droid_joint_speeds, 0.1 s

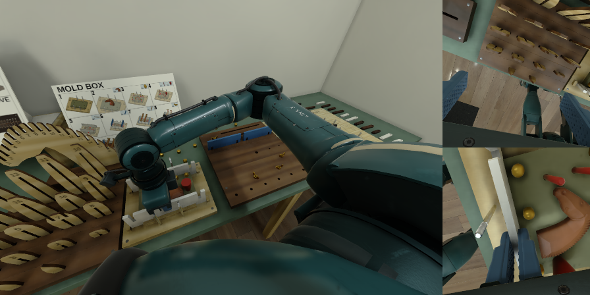R joints 89 20 -94 115 88 -87 15, 340 -15 51, 0 0 -100, 99 -17 0, 7. L joints -25 135 36 91 130 -92 25, 438 325 298, 0 0 -100, 0 -100 0, 110. Torso joints 377. Base. Head -31 43. Camera 100 -43 440, 62 -38 -68, -52 -85 0

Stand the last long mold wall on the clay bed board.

[0.00, -0.01, -0.01, -0.01, 0.00, 0.00, 0.00, 0.80, 0.00, 0.00, 0.00, 0.00, 0.00, 0.00, 0.00, 0.00, 0.000, 0.000, 0.000, 0.00, 0.00, 0.00]
